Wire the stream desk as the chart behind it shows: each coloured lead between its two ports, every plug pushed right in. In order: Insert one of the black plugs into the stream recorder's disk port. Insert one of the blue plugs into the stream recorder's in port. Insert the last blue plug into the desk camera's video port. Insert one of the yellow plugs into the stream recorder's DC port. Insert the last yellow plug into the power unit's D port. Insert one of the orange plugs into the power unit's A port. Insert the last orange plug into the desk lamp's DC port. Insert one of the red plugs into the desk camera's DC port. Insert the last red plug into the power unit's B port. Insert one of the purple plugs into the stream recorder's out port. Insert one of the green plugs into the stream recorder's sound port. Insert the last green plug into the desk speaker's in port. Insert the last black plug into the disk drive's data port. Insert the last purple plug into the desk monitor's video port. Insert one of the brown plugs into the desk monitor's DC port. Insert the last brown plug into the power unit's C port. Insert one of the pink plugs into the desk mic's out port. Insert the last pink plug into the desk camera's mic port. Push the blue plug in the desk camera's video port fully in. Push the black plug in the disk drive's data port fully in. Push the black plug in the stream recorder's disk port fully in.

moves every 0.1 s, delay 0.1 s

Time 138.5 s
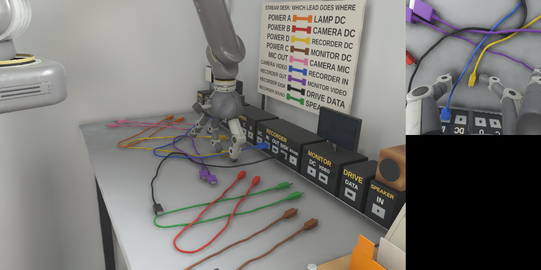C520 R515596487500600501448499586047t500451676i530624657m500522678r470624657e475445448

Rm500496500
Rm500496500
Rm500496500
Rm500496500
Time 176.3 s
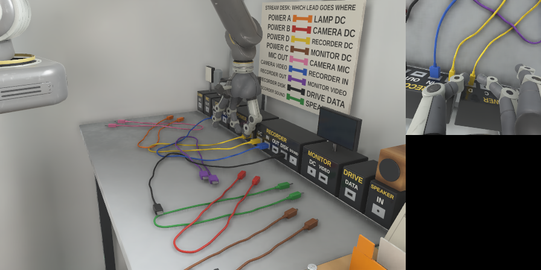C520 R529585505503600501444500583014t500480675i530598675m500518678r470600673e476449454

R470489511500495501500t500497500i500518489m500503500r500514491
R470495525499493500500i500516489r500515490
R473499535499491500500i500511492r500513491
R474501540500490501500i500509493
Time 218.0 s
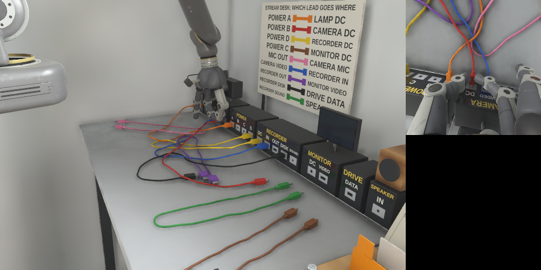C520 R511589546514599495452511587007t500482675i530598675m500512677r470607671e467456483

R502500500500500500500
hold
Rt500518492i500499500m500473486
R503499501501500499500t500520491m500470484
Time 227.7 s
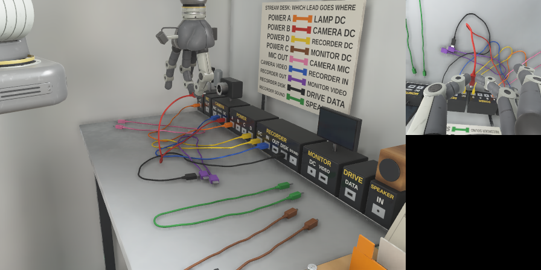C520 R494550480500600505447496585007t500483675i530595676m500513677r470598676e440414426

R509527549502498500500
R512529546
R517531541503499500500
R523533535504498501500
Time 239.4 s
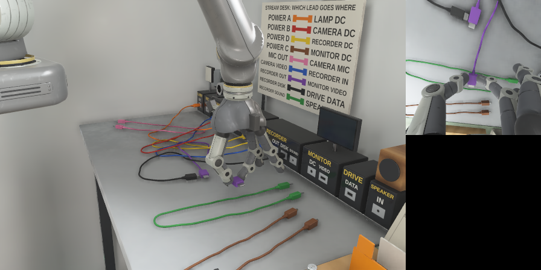C520 R519587426501600501584499554015t500478675i530594676m500517677r470607671e466434419

R503499495
hold
R500500500
hold
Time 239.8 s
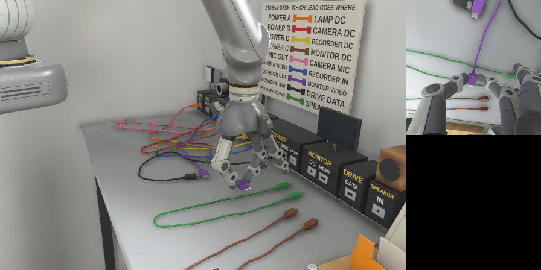C520 R521586423501600501583499556015t500478675i530594676m500517677r470607671e466435416

R501500501500498500500
R503499504500493500500
R506498509500488500500
R512497517500479500500e504505498
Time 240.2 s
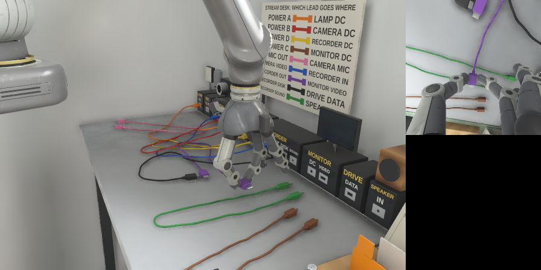C520 R522586425501600501576499565015t500478675i530594676m500517677r470607671e467435416

R516495523499470500500e506507498
R517495525499467500500e507507501
R517495527499466500500
R515496531499466500500
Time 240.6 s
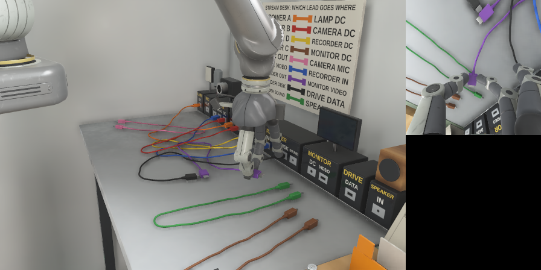C520 R529584435500600500542499591015t500478675i530594676m500517677r470607671e469438416

R513496534499467500500
R509498540498467500500
R506499544498468499500
R504499545498471499500
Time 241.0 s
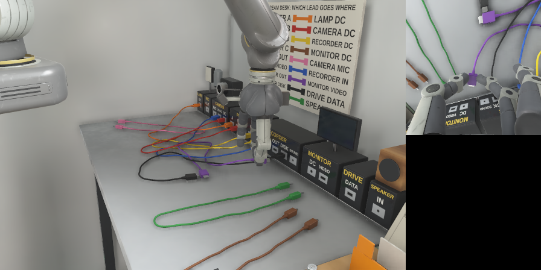C520 R534583451500600498491502600015t500478675i530594676m500517677r470607671e473441421

R502500541498473499500
R505503536498477498500
R508506530499482499500
R510510521500489499500
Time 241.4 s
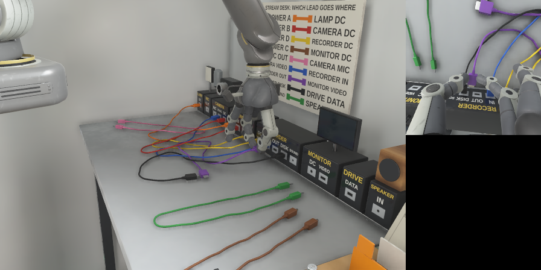C520 R536584470503600496451505587015t500478675i530594676m500517677r470607671e477446432

R512511511500495499500
R509509505
R505505503
R502502501
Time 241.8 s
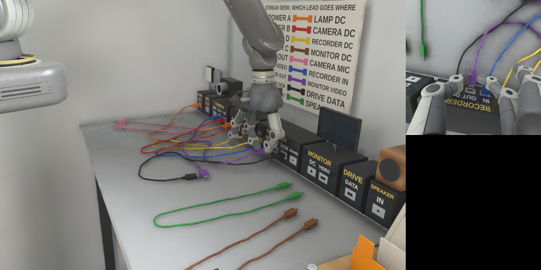C520 R540588474504600496447506584015t500478675i530594676m500517677r470607671e480450434

hold
hold
R500500500500499500500
hold
hold
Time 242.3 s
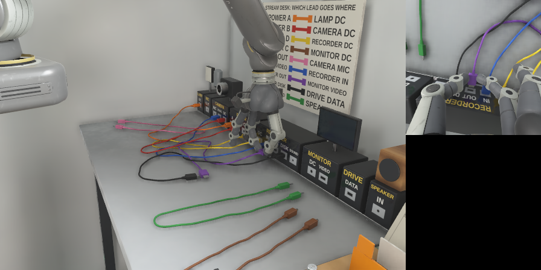C520 R540588474504600496446506584015t500478675i530594676m500517677r470607671e480451434

R501500501498501498500
R503500503496501497500
R505500505496501496500
R506499504497500496500
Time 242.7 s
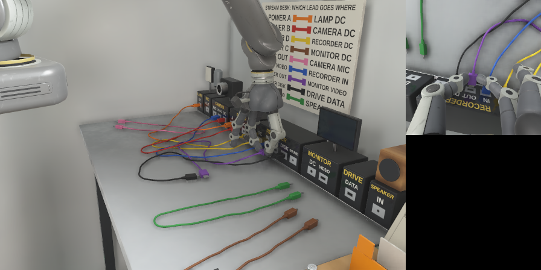C520 R541589474506600493447509584015t500478675i530594676m500517677r470607671e480451437

R506499502
R507500503
R508500504
R508500505
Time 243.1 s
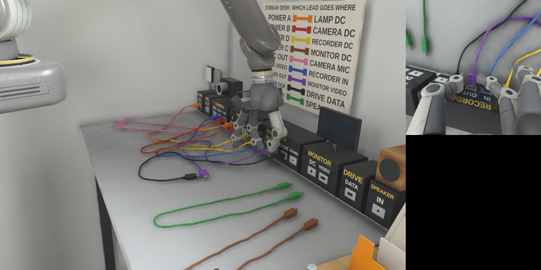C520 R543588475509599490447513584015t500478675i530594676m500517677r470607671e480451440

R508500505500501499500
hold
hold
R506500504
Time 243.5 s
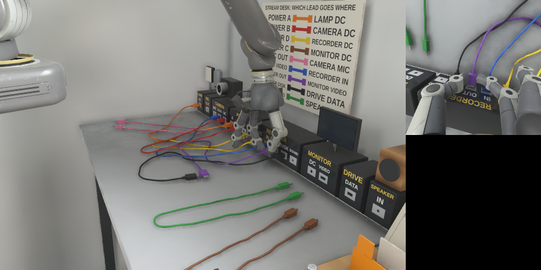C520 R543588475508599489447513584015t500478675i530594676m500516677r470607671e480451440

R504500503
R501500501
R499500500
R497500500
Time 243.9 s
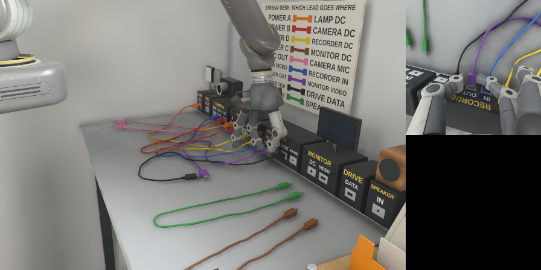C520 R542588475509599490447514584015t500478675i530594676m500516677r470607671e480451440

R496500499
R497500498t500511496m500484493r500501499
hold
Rt500512496m500483493
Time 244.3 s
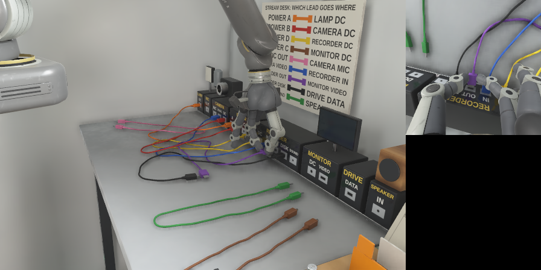C520 R541588474510599490448514584015t500478675i530594676m500517677r470606672e479449440

hold
Rm500482493
R501500501498499501500
R502499502496498502500t500513495m500481492
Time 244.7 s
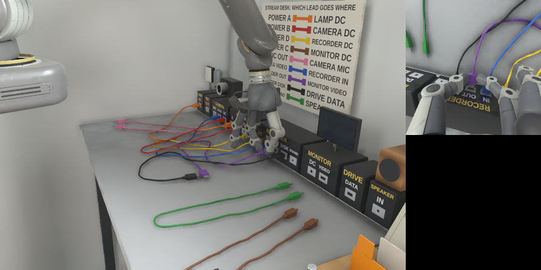C520 R541588474509599489447514584015t500478676i530594676m500516677r470603674e479450441

R504499503496498502500
R505499503
R505499502499499501500
R505499502
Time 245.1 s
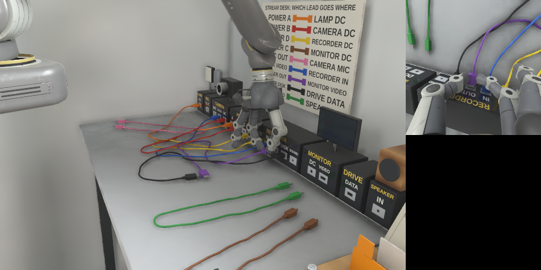C520 R543588475507599485445516582015t500478675i530594676m500516677r470603674e480452443

R506500503
R505501503500501499500
R505500503
hold
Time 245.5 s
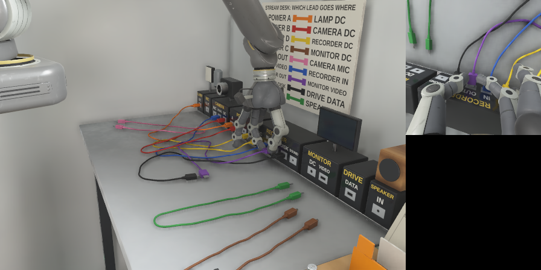C520 R543588475506599485445516582015t500478675i530594676m500516677r470603674e481453443

hold
R502500501
R499500500
R497500499
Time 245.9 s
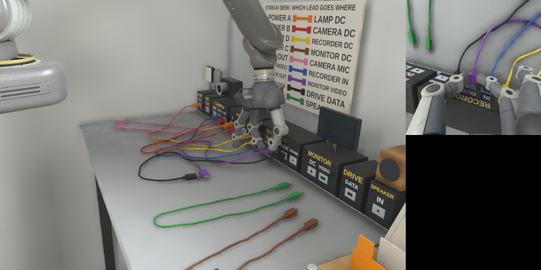C520 R543588475507599485445516582015t500478675i530594676m500516677r470603674e480452443

R495500498
R496500498
hold
R500500500
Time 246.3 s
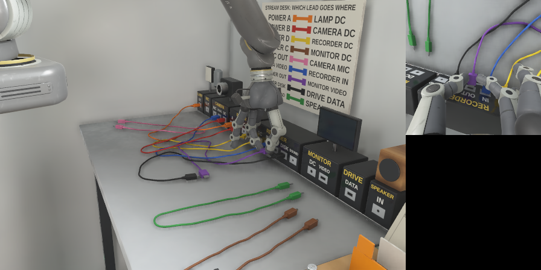C520 R542588475507599485445516582015t500478675i530594676m500516677r470603674e480451443

hold
hold
R500500500502500501500
R501500499504500501500
R502501498506500501500e503503481
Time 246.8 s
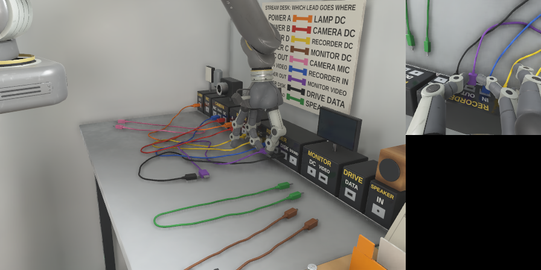C520 R542588475506599488445513583015t500478675i530594676m500516677r470603674e480451441

R502501499507501502500
R502501499506501502500
R503500501506500501500
R504500501
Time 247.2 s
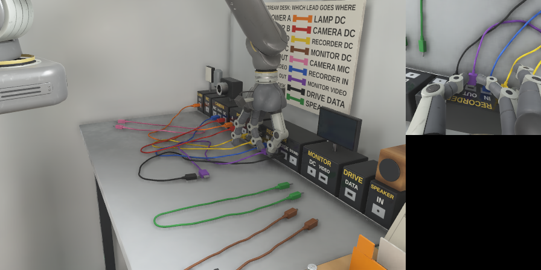C520 R543588475504600496446505584015t500478675i530594676m500516677r470603674e481453435

R504500501502500500500
R503500501
R503500501t500508498m500492497
R500500500
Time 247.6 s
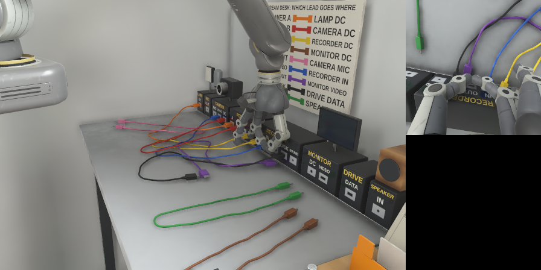C520 R544588475504600499445503584000t500486673i530594676m500505673r470603674e482454432

hold
Rt500508497m500490496
Rt500508497
Rm500489496
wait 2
Rt500509497m500489495
hold
Rm500488495
Rt500510496
R499499500t500508497i500502499m500490496r500504498
R497497499t500502499i500513493m500499499r500510493
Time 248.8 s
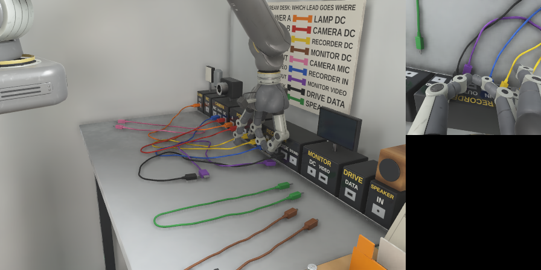C520 R544588475504600499445503584000t500487674i530594676m500505675r470603674e482453432

R494494497t500493501i500525485m500511502r500517488
R490489495500502501500t500490501m500516503r500513491
R485484492501504502500i500516489m500514503r500510492
R480481488502506503500t500490501i500510492m500512502r500507494
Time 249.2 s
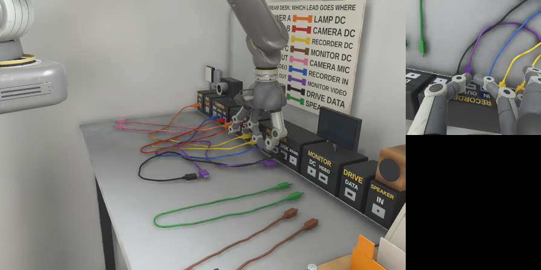C520 R541586474503600499446503584007t500483675i530614665m500513676r470617664e480450431

R481482488502507503500m500507501r500507494
R486487491501505503500
R492493496500503502500
R497497498
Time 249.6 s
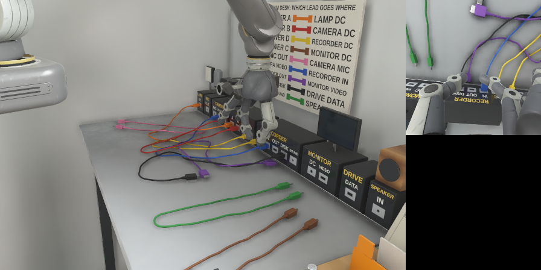C520 R533578469500600501454499589027t500474676i530624658m500524678r470624658e474442426

hold
hold
hold
R500505501500496501500t500508500m500492500
